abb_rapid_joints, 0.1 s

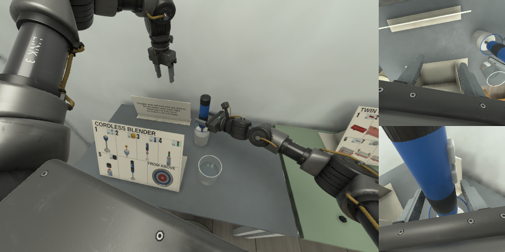R joints 62 12 -86 82 -12 -9 -115, 602 150 214, 36 86 -35, 92 -38 0, 66. L joints 121 25 -135 69 -71 37 -62, 626 352 373, 0 0 -100, -20 -98 0, 64. Torso joints 916. Base. Head 22 50. Camera 122 29 727, 59 24 -77, 37 -93 0
T_ROB_R: MoveAbsJ [62.2,11.9,-86.2,81.5,-11.9,-8.9,-115.3], vmax, fine, tool0;
T_ROB_R: g_MoveTo 65.8;
T_ROB_L: MoveAbsJ [121.2,25.0,-135.1,69.4,-71.3,36.7,-62.1], vmax, fine, tool0;
T_ROB_L: g_MoveTo 63.8;
Set_torso [916.0];
Set_base [0.0,0.0,0.0];
Set_head [21.9,50.1];

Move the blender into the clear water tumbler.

T_ROB_R: MoveAbsJ [62.2,11.9,-86.3,81.6,-11.9,-9.0,-115.3], vmax, fine, tool0;
T_ROB_R: g_MoveTo 25.8;
T_ROB_L: MoveAbsJ [121.2,25.0,-135.1,69.3,-71.3,36.7,-62.2], vmax, fine, tool0;
